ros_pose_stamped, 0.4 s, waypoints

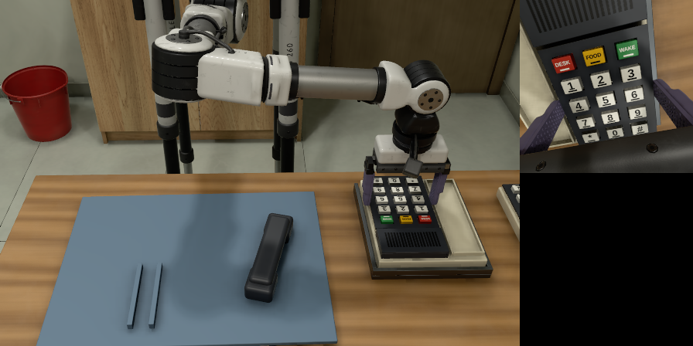R 607 321 55, 0 0 -100, -1 -100 0, 108. Base. Camera 1336 57 725, -77 2 -64, 2 100 0
pose: {position: {x: 0.6066, y: 0.3211, z: 0.0547}, orientation: {x: 1.000, y: -0.005, z: 0.000, w: 0.000}}
gripper: {position: 0.1075}
base: {forward: 0.0000, left: 0.0000, turn_left: 0.000}

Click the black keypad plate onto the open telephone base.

pose: {position: {x: 0.6067, y: 0.3211, z: 0.0542}, orientation: {x: 1.000, y: -0.005, z: 0.000, w: 0.000}}
gripper: {position: 0.1100}
base: {forward: -0.0002, left: 0.0001, turn_left: 0.000}
